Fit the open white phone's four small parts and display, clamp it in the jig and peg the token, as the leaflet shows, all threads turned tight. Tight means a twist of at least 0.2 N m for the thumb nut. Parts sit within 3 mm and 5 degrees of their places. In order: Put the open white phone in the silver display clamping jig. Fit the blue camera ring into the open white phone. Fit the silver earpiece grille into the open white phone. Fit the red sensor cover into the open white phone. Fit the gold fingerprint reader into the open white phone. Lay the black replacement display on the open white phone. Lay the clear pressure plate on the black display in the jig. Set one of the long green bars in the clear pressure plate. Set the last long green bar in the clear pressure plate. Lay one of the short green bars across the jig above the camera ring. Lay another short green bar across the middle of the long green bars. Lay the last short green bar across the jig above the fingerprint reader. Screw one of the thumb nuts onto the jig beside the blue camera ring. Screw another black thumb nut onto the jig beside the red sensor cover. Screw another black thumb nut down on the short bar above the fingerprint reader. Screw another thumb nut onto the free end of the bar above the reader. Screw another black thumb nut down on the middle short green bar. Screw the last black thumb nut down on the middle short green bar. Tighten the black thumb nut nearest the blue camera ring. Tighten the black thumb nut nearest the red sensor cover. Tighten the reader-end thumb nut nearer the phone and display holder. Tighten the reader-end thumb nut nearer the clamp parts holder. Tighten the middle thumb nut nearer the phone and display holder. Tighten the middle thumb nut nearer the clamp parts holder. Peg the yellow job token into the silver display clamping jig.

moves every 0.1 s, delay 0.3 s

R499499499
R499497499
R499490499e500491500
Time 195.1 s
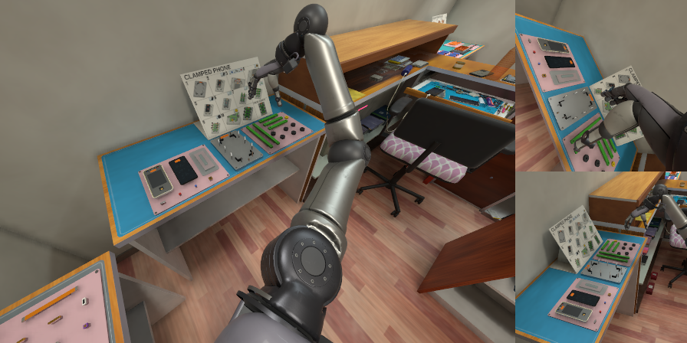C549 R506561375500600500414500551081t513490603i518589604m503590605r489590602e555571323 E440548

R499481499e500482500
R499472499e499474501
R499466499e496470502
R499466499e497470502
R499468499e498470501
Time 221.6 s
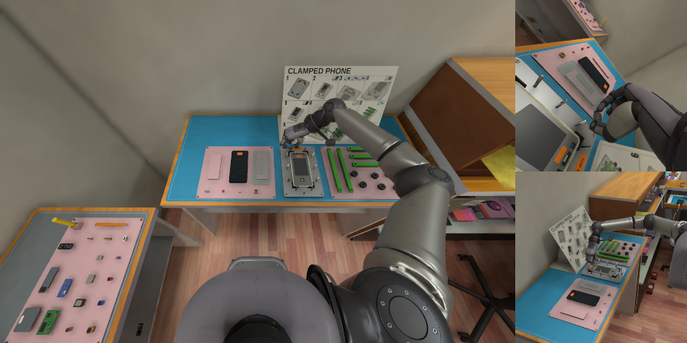C560 R534630355491600500400491500000t514530591i516545592m505536559r492535553e585581289 E500559

R504525502
R500525500
R499525500
R499522499
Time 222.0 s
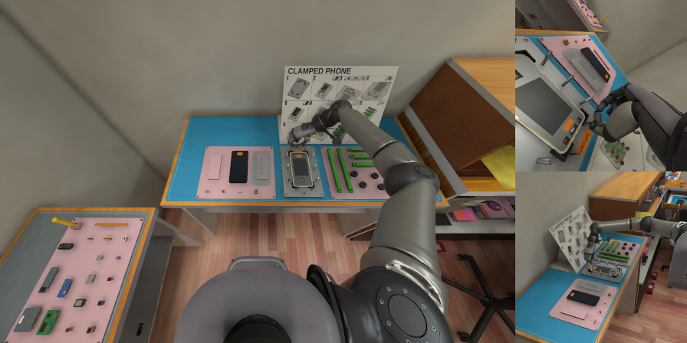C560 R539637359490599500401490500000t514530591i516545592m505536559r492535553e582584290 E500559

R499516499
R499509499
hold
hold
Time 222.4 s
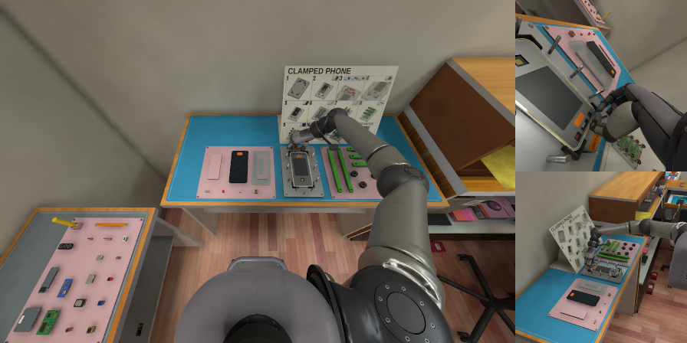C560 R539644359490599500401490501000t514530591i516545592m505536559r492535553e580587291 E500559

R499500499
hold
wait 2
R498500499
hold
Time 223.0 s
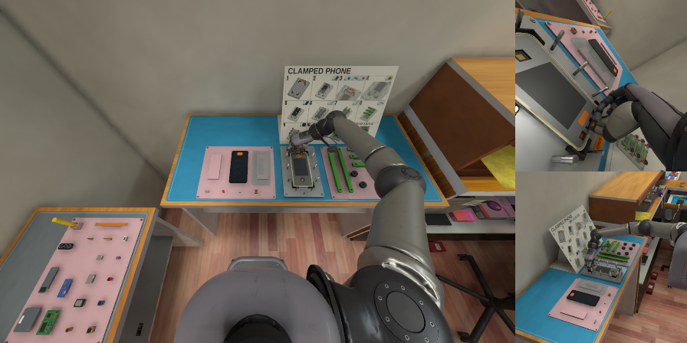C560 R539645359490600500400490501000t514530591i516545592m505536559r492535553e580587291 E500559

R498501499
hold
hold
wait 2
R499500499
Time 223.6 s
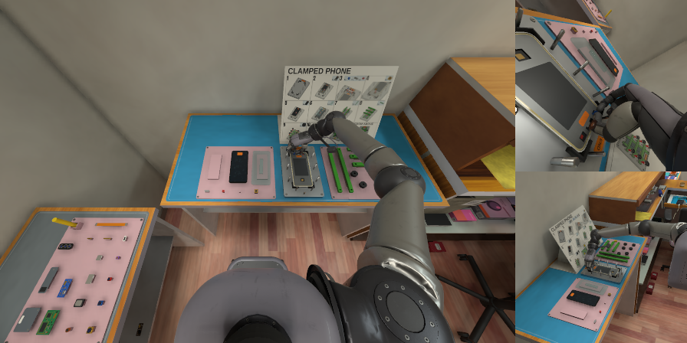C560 R539646359490600500400490501000t514530591i516545592m505536559r492535553e580587291 E500559

R499501499
R499502499
hold
Rt501502499
Rt500501500i500499500
Rt500499500i500501500
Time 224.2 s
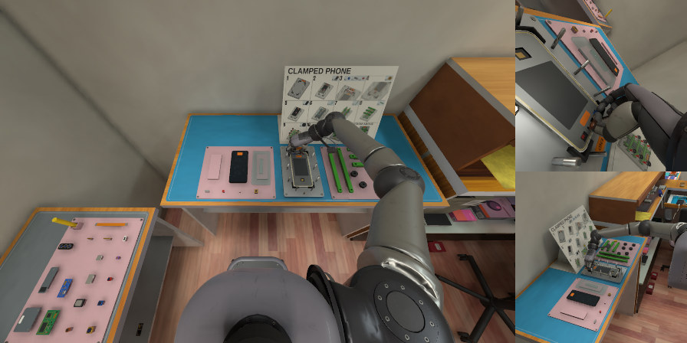C560 R539647359490600500400490501000t514530591i516545592m505536559r492535553e579588291 E500559

Rt500498500i500502500
Rt500496500i500504500
Ri499507500m500500501r500500501
Rt500498500m500500502
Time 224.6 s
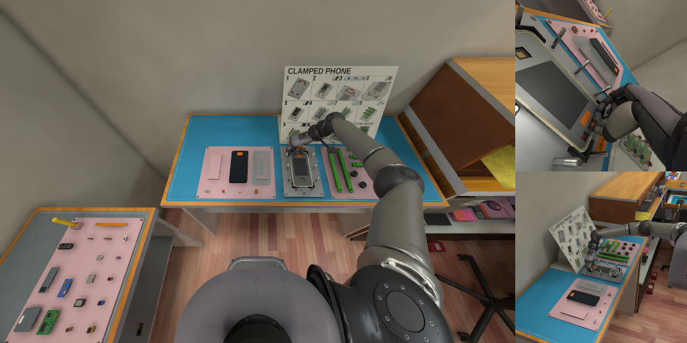C560 R539647359490600500401490501000t514529591i516546592m505536559r492535553e579588291 E500559

Ri499505500
Ri499504500
hold
hold
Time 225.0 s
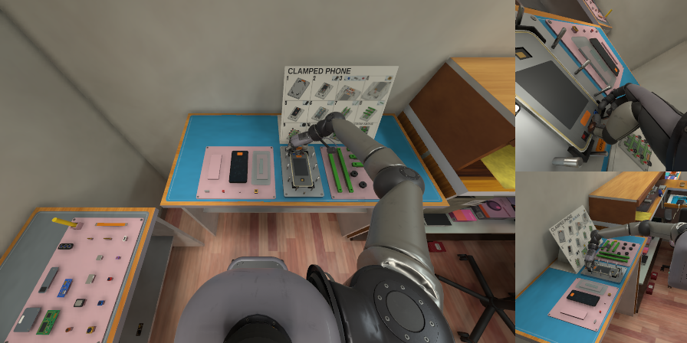C560 R539647359490599500401490501005t514526591i515552592m505536561r492535554e579588291 E500559

hold
R499493499
R499485499
R499472499e507491498
R498461499i500499500r500499501e509487496
R491455495i500498500m500500501
